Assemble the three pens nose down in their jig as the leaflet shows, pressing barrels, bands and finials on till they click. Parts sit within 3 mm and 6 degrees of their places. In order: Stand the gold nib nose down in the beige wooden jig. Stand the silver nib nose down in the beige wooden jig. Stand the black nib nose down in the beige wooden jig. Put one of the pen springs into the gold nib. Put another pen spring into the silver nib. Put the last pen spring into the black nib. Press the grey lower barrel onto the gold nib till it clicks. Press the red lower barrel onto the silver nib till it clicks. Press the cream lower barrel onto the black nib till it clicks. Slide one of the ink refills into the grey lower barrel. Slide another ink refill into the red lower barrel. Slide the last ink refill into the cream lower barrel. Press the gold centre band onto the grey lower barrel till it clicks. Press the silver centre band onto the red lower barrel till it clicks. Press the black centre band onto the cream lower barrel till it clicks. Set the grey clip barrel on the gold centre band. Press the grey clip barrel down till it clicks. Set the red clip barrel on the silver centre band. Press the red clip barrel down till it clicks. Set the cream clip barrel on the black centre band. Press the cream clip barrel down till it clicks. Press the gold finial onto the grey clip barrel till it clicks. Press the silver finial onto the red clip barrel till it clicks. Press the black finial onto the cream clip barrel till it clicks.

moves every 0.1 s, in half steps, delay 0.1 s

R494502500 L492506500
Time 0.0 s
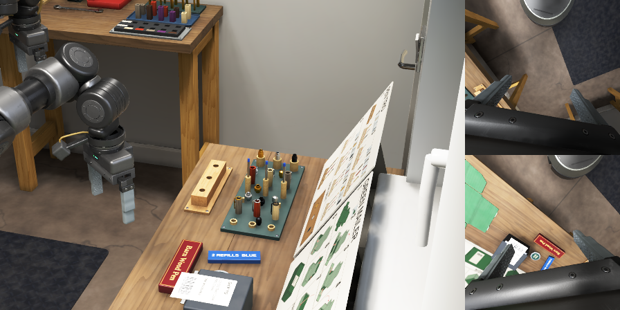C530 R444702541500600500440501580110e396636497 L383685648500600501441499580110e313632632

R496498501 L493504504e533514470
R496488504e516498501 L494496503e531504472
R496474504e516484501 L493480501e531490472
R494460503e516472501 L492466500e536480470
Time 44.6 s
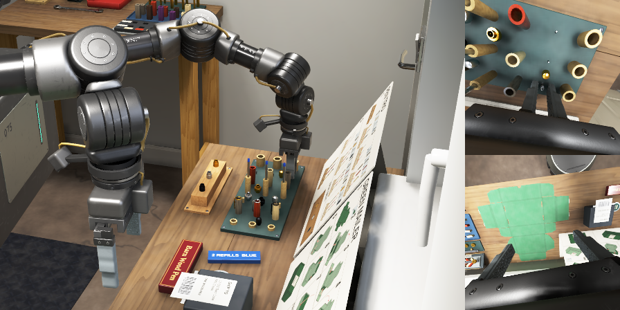C530 R462666456500600500514500599110e399601457 L538754655500600500526500597005e480664667

hold
L499496499
L499480499
L497460500
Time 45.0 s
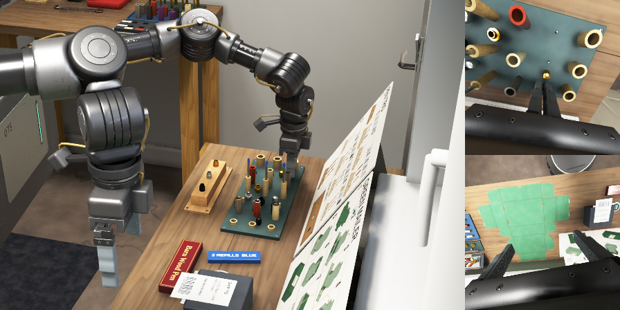C530 R462666456500600500514500599110e399601457 L538752655500600500526500597005e480663668

L492430497
L480412491
L460406483
L441414474e466430539
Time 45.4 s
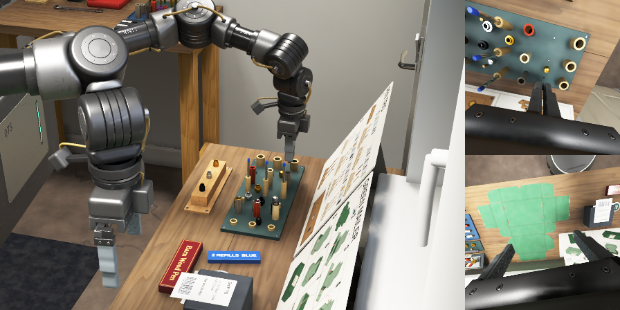C530 R462666456500600500514500599110e399601457 L534737653501600500526500597005e477653672

L421432466e459432546
L407452460e459444546
L397472456e462454541
L396486454e467468535
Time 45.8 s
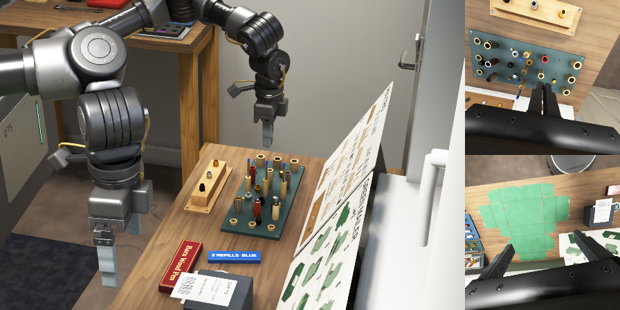C530 R462666456500600500514500599110e399601457 L514726645501600500526499597005e469641681

L396498454e476484530
L398506454e483494523
L403514456e491500514
L408524458e499506507
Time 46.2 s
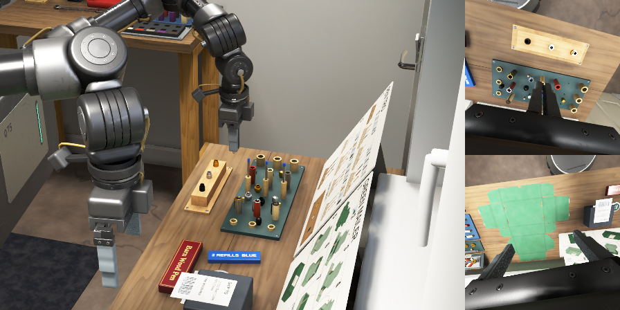C530 R462666456500600500514500599110e399601457 L495727636501600500526500597005e465639686

L418536466
L431548470
L455548480
L477544489
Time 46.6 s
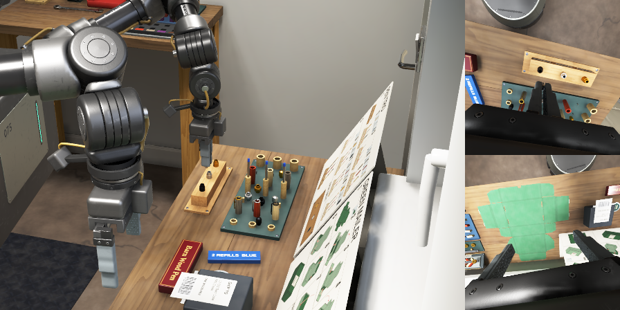C530 R462666456500600500514500599110e399601457 L483736631500600500526500597005e467643685

L493526496
hold
hold
hold
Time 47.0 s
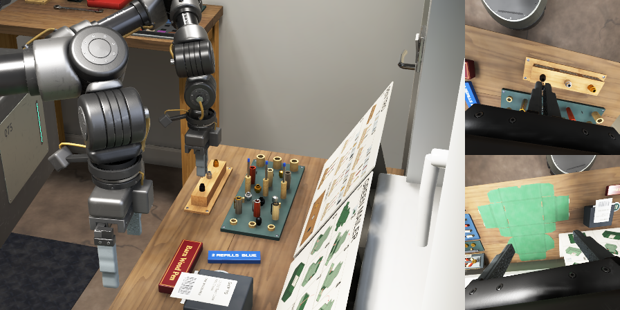C530 R462666456500600500514500599110e399601457 L482738630500600500526500597005e468645685

L501512501
L503524500
L503526500
L501518499
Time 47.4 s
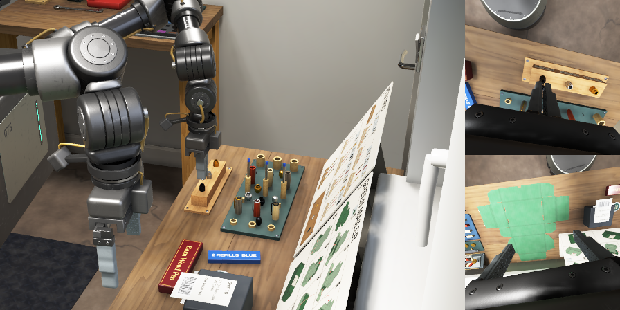C530 R462666456500600500514500599110e399601457 L483741630500600500526500597005e469647685

L499512499
L499508499
L500504500
hold
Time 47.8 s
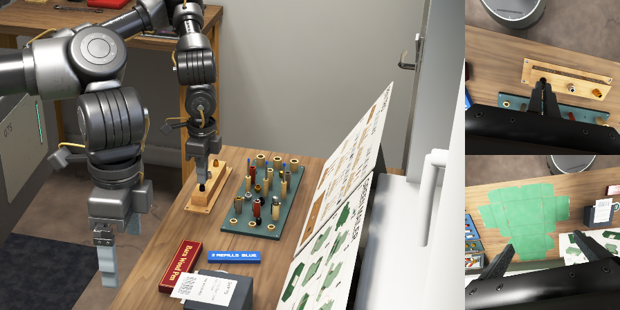C530 R462666456500600500514500599110e399601457 L483743630500600500526500597005e470649684

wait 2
L499504501
L500508500
L500510500
L500506500500500500510
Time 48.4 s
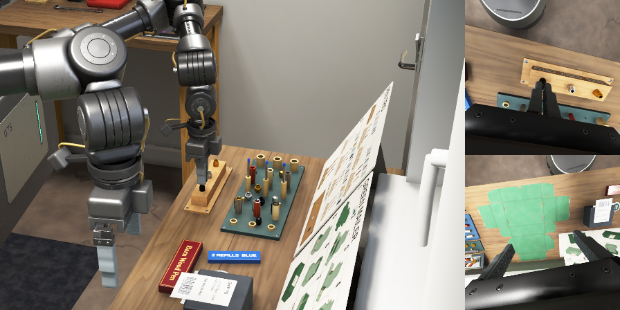C530 R462666456500600500514500599110e399601457 L483745630500600500526500597005e470650684

hold
hold
hold
L500496500
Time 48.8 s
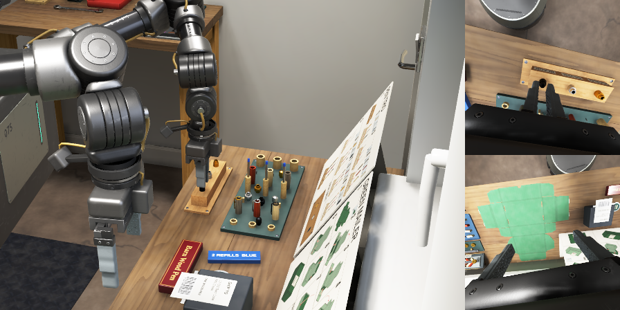C530 R462666456500600500514500599110e399601457 L482745630500600500526500597015e470650684

L500482500
L500462500500500500504e489468500
L500434500
L507416501
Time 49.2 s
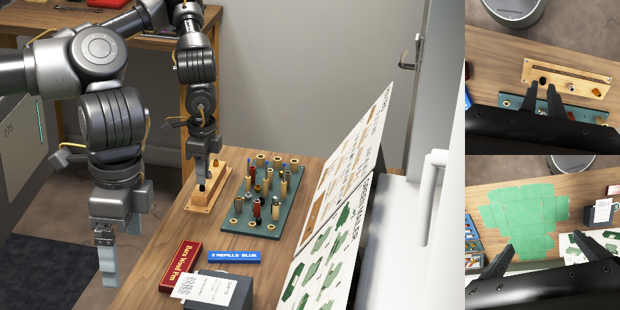C530 R462666456500600500514500599110e399601457 L483738630500600500526500597019e468644685

L537422509
L569446519500500500503
L593474526e503488486
L604492529
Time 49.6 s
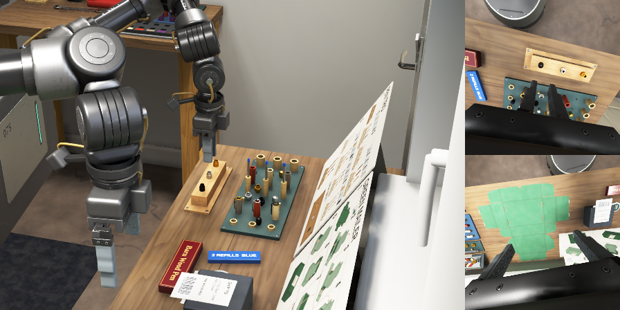C530 R462666456500600500514500599110e399601457 L492726633500600499526500597022e465638685

L607500529
L607500529
L607500529
L607504529501500499505e533510439
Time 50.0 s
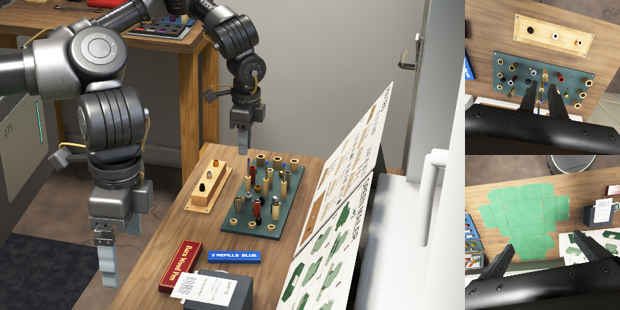C530 R462666456500600500514500599110e399601457 L513725638500600499526501597022e470640678

L603514527e536516431
L592526525
L564546516
L532564507
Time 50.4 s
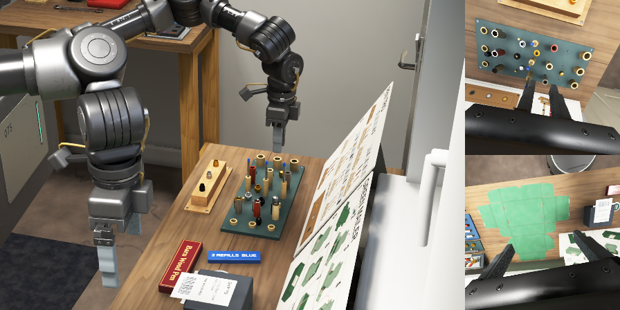C530 R462666456500600500514500599110e399601457 L533729643500600499526501597027e477645665

L510564504
L501548501
L499526501
L499510499
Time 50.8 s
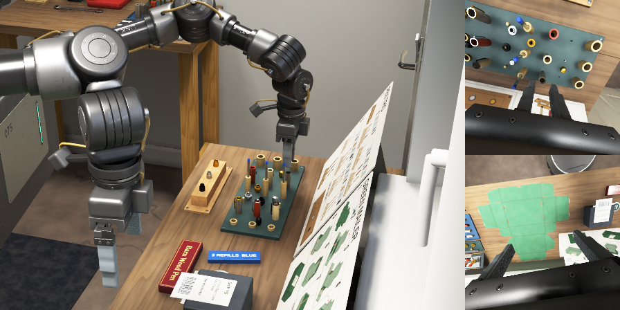C530 R462666456500600500514500599110e399601457 L535740644500600500526500597027e479652665

hold
hold
hold
L500512500
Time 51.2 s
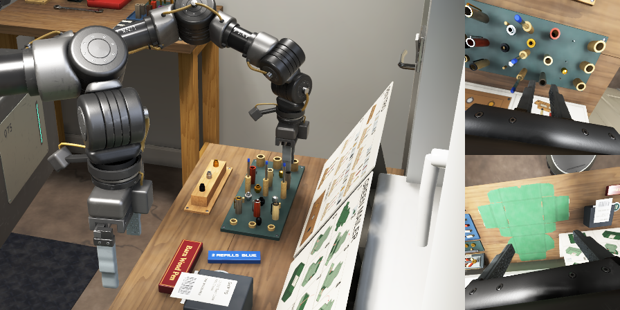C530 R462666456500600500514500599110e399601457 L535740644500600500526500597027e479652665

L500524500
L500536500
L500540500
L500538500
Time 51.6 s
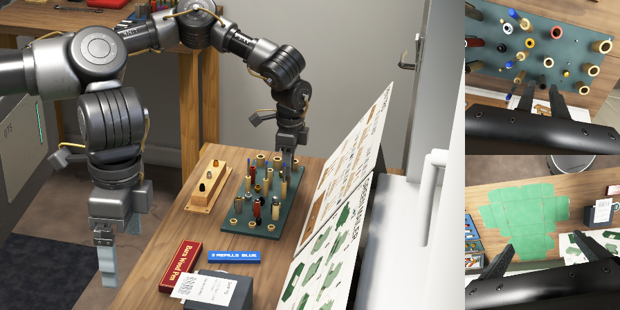C530 R462666456500600500514500599110e399601457 L535748644500600500526500597027e480656665

L500528500
L500516500
L500508500
hold
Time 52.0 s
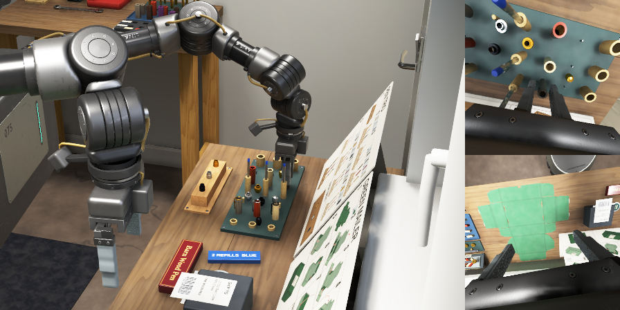C530 R462666456500600500514500599110e399601457 L535751644500600500526500597027e480659665

hold
L500498500500500500473
hold
hold
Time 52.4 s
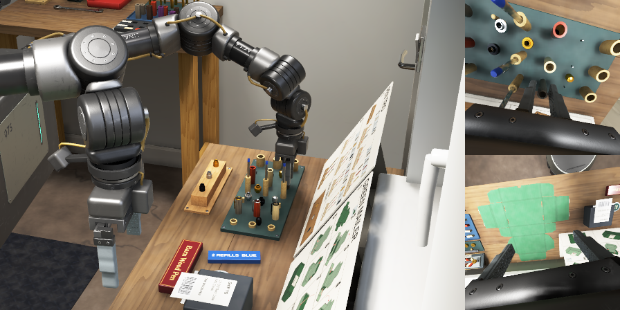C530 R462666456500600500514500599110e399601457 L535751644500600500526500597016e480659665

L500500500
L500498500
L500482500
L499460501
L491434503
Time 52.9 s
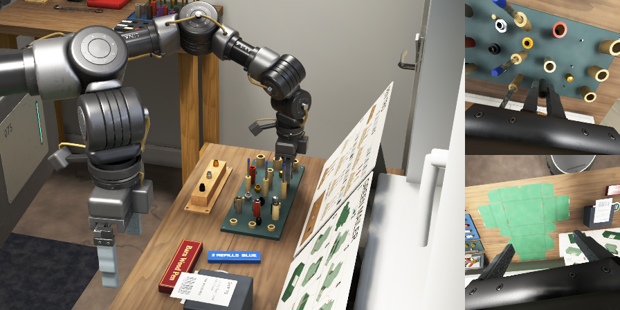C530 R462666456500600500514500599110e399601457 L535749644500600500526500597015e480657665

L480420506
L452426517
L423446525
L402470535
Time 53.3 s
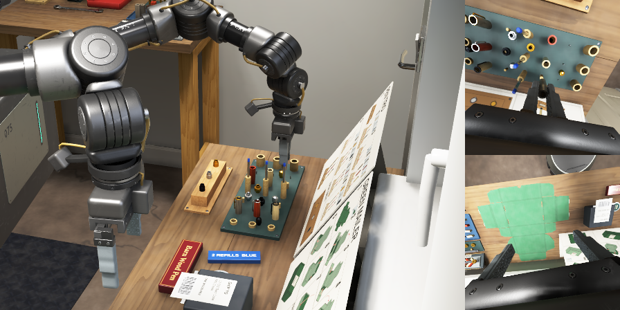C530 R462666456500600500514500599110e399601457 L529734646501600500526500597015e474647675

L395488536
L392500539
L392502536e440500585
L398504533e442502575
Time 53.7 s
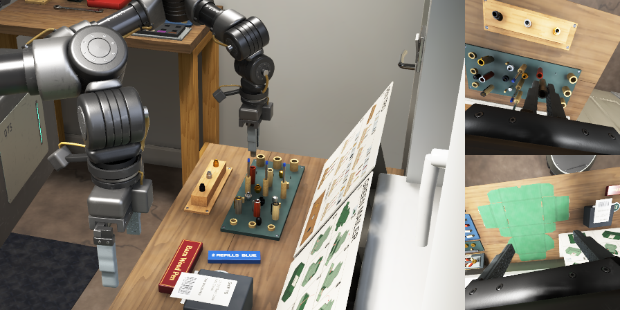C530 R462666456500600500514500599110e399601457 L506732654501600500526500597015e462646694

L406506531e447506563
L428512524
L455516517
L479512507
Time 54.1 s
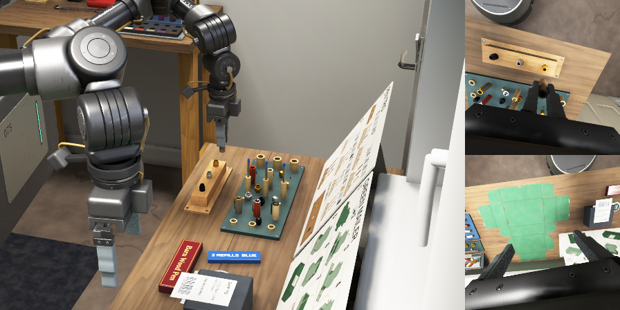C530 R462666456500600500514500599110e399601457 L491733659501600500526500596015e454648705

hold
hold
L500500500
hold
